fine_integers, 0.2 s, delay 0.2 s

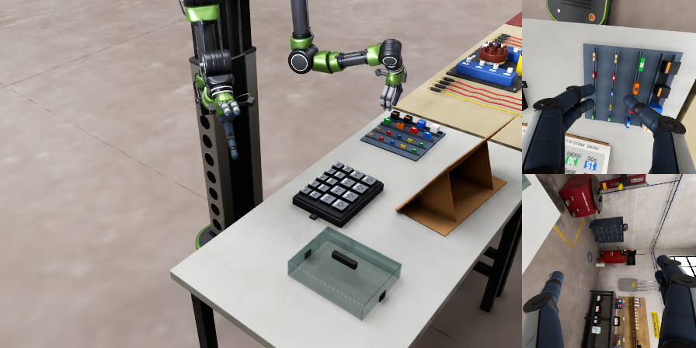R 503 -468 1259, 85 -49 -17, 15 -8 99, 126, tips 0 -75 146, 12 74 147, -12 74 147. L 412 395 971, 1 -10 -99, -9 99 -10, 40, tips 0 29 145, 12 -28 147, -12 -28 147. Base. Camera 1424 -1188 1966, -61 54 -58, 68 73 -4
50263,-46823,125937,15612,9030,7589,12610,0,-7488,14557,1152,7370,14671,-1151,7370,14671,41164,39489,97097,-1467,31251,-1636,3961,0,2913,14537,1151,-2758,14669,-1151,-2759,14669,0,0,0

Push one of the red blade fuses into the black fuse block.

50434,-46855,125849,15630,9047,7569,12610,0,-7483,14560,1151,7360,14675,-1152,7360,14675,41522,39611,93868,-1470,31275,-1630,4057,0,2937,14542,1152,-2843,14689,-1151,-2843,14689,-23,28,2
